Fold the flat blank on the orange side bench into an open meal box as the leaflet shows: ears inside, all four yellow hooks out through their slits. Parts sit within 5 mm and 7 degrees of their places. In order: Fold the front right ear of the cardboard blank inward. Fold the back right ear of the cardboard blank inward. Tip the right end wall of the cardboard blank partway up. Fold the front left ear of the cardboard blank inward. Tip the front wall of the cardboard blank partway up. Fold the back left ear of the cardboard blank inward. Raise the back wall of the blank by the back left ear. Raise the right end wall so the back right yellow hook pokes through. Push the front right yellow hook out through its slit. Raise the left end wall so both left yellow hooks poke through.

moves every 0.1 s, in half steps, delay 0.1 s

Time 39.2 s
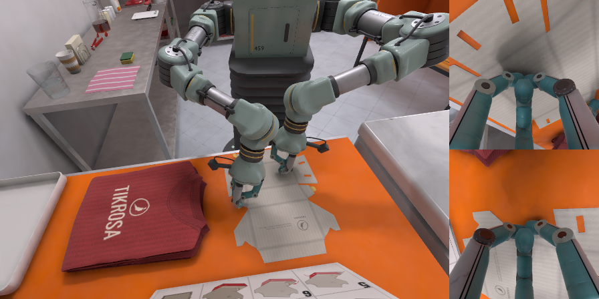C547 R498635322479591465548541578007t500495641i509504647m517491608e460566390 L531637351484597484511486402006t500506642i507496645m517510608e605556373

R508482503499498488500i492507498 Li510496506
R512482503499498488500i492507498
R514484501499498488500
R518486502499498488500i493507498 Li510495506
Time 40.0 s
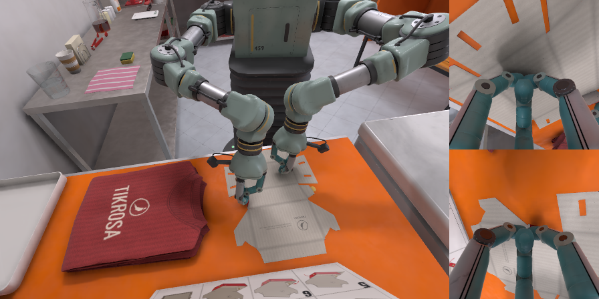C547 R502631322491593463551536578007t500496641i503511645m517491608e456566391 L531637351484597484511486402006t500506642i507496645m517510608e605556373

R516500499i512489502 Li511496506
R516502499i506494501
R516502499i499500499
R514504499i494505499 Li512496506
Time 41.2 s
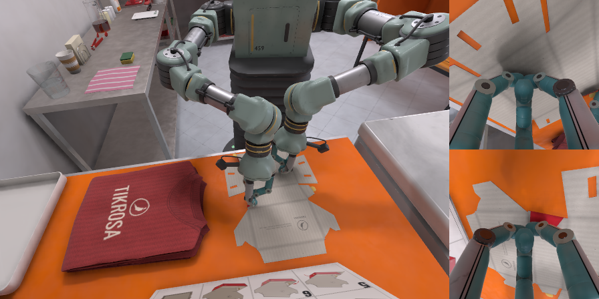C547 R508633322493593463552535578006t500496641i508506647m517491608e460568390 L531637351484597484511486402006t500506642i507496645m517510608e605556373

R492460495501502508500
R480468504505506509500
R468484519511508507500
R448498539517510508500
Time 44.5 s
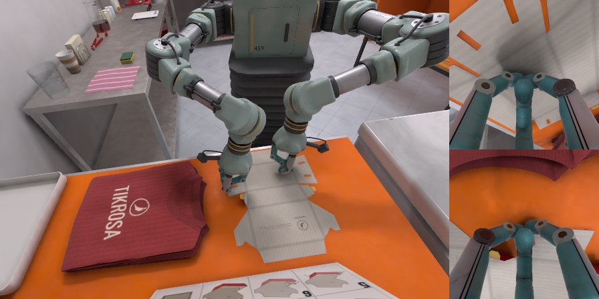C547 R490636336479596483538524590007t500495642i510504647m517491608e453562393 L531637351484597484511486402006t500506642i507496645m517510608e605556373

R506472503503500488500i491504497
R510468503503498486500i489505496
R514466503501498484500i489505496
R518466504502498482500i488505496
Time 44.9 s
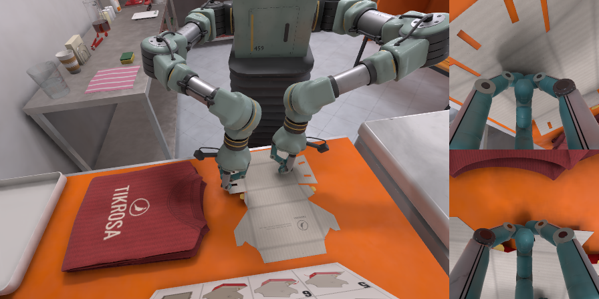C547 R491631336485598484539520590007t500495641i509505646m517491608e450560394 L531637351484597484511486402006t500506642i507496645m517510608e605556373

R522470504502500482500i487506496
R524472504504500482500 Li510495506
R526476502501500484500i491503498
R528480505501498484500i494502499
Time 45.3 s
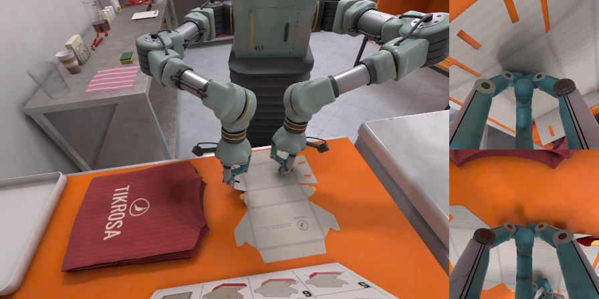C547 R494626337495599485540516590005t500496641i505507646m517491608e448559395 L531637351484597484511486402006t500506642i507496645m517510608e605556373

R528486505501498486500i498499500
R524490504503498486500i501497500 Li510495506
R518494502503500490500i505494501
R510496501i508494501
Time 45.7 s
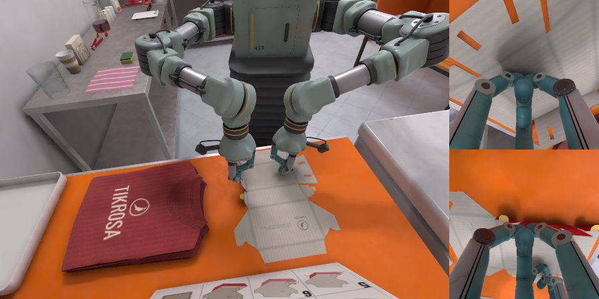C547 R498624337502599486540512591006t500495642i506506647m517491608e448560395 L531637351484597484511486402006t500506642i507496645m517510608e605556373

R504492500i506496500
R498486502
R492476501i498502499
R488474501i496503499 Li511495506
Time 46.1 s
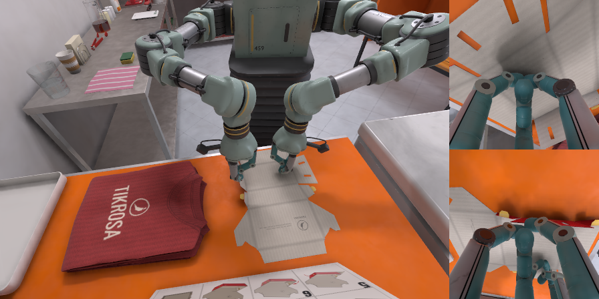C547 R499622337503599487541511591008t500496641i512502647m517491608e448559395 L531637351484597484511486402006t500506642i507496645m517510608e605556373

R492482501500492500500
R499498508502482498500i497501500
R516510522502470496500 Li511496506
R529518539505462492500
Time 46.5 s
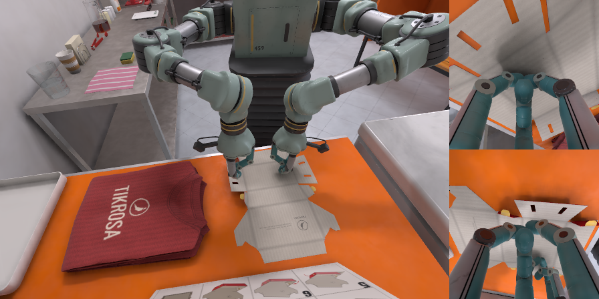C547 R499621338505599488533510594007t500496641i510505647m517491608e446558396 L531637351484597484511486402006t500506642i507496645m517510608e605556373

R543522552503456492500
R549528561503454490500 Li512496506
R549536559503454490500
R541542552503456490500
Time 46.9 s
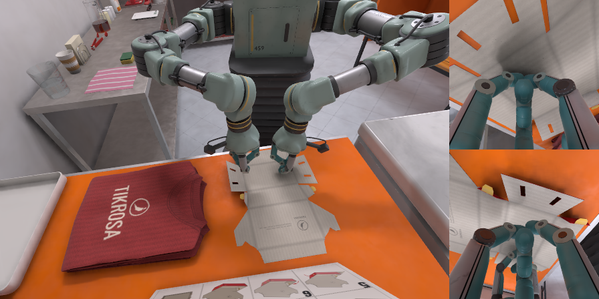C547 R505625346511599491512508599007t500496641i510505647m517491608e445561396 L531637351484597484511486402006t500506642i507496645m517510608e605556373

R529544537501464492500
R516538522501472492500
R507526511500484496500
Li511495506
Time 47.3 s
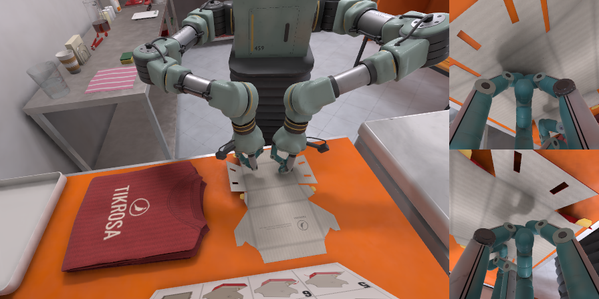C547 R510632352517598495492507599007t500496641i510505647m517491608e444566397 L531637351484597484511486402006t500506642i507496645m517510608e605556373

hold
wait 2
R500508500
R500518500
R500526500
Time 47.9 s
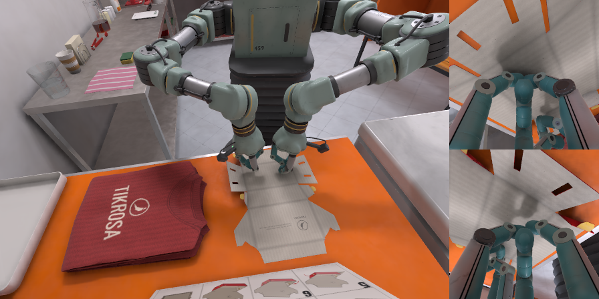C547 R510633352518598495490507599007t500496641i510505647m517491608e444568397 L531637351484597484511486402006t500506642i507496645m517510608e605556373

R500524500
R500522500 L500510502i511496506
R500518500 L500506502
R500518500 L500502502
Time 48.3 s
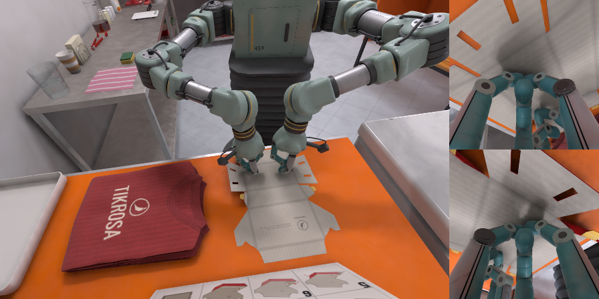C547 R510637352518598495490507599006t500496641i509505646m517491608e444570397 L531637351484597484511486402006t500506642i507496645m517510608e605556373

Ri500501501 L502500502i511495506
Ri501501502 L502496502i510494505
Ri503501503 L504492502i510493505
Ri505500504 L504484502i509493504
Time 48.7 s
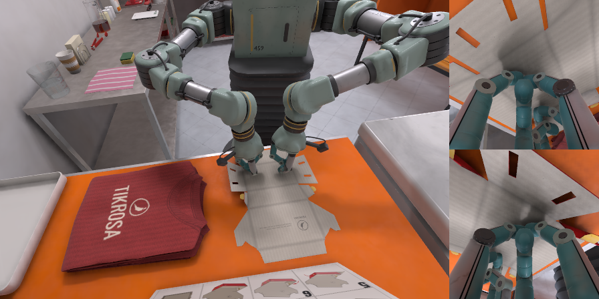C547 R510637352518598495490507599005t500496641i507505645m517491608e444570397 L531636351484597484511486402008t500505642i510495647m517510608e605555373

Ri505499504 L504478502i506494503
Ri505498504 L507474507497496494500i500497500
Ri506498504 L515474513495490486500i494503497
Ri507498504 L535480533490484477500i493505496
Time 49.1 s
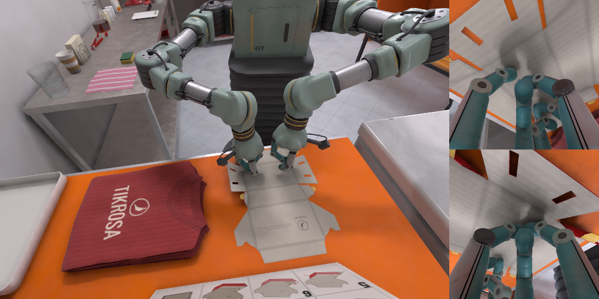C547 R510637352518598495490507599005t500496641i507505646m517491608e444570397 L531634352485598484511486402012t500504641i516489650m517510608e606553373

Ri509499504 L555486551489478471500i495505497
Ri510499505 L570498565485476466500
Ri511500505 L572508565485476466500e469460505
Ri512500505 L556518549487480471500e458474502
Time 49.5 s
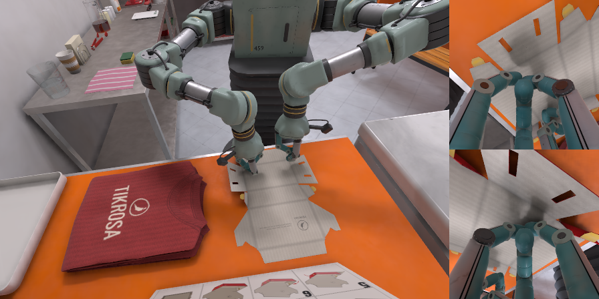C547 R510637352518598495490507599006t500495641i507504646m517491608e444570397 L539631358501597477519477404007t500504641i510494647m517510608e603546375

Ri513501505 L533518531488484477500
Ri514502505 L515514513
hold
Ri514503505
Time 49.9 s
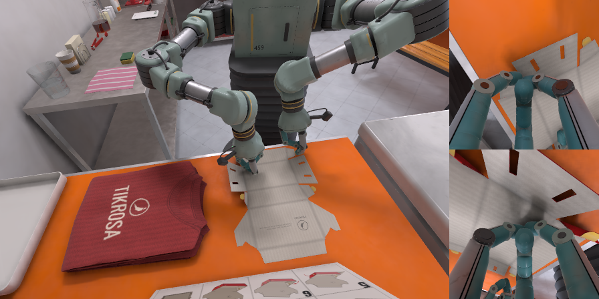C547 R510637352518598495490507599006t500495642i508504646m517491608e444570397 L547634365518594471525467409007t500504641i510494647m517510608e596542375

Ri515503506
L502498500
Ri513503506
Ri512503506
Ri511502505
hold
Ri510502505 L502500498
Ri510501505
Ri509501505
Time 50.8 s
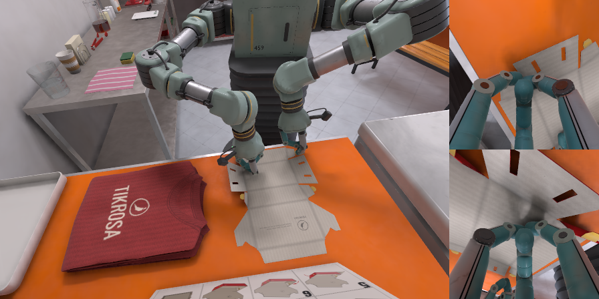C547 R510637352518598495490507599006t500496641i508505646m517491608e444570397 L547634365518594471525467409007t500504641i510494647m517510608e596542375

hold
hold
L500506500
L498514500
Ri510501505 L498516500
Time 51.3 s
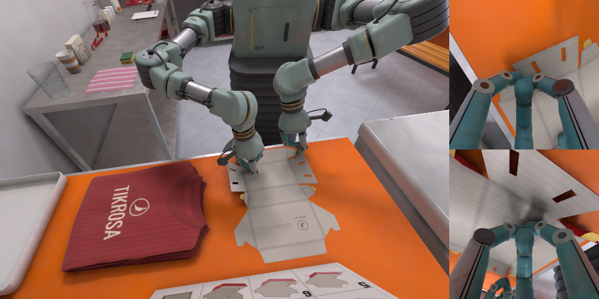C547 R510637352518598495490507599006t500495641i508505646m517491608e444570397 L547635365518594471525467409007t500504641i510494647m517510608e595543374

Ri511501505 L498514500
L496508502
L492504501
Ri512502505 L490502501i498500500
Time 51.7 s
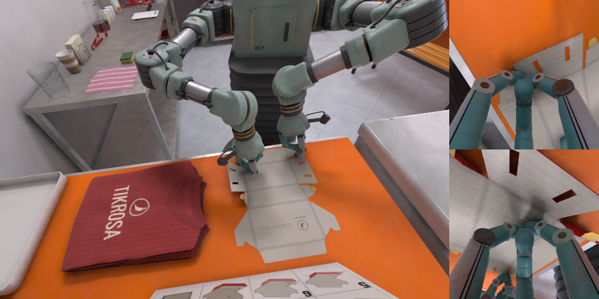C547 R510637352518598495490507599006t500495641i508505646m517491608e444570397 L546637365518594471525467409007t500504642i510496647m517510608e594544374

L488500501i497500500
L490500501i496499500
L492498501i495498500
L494492501
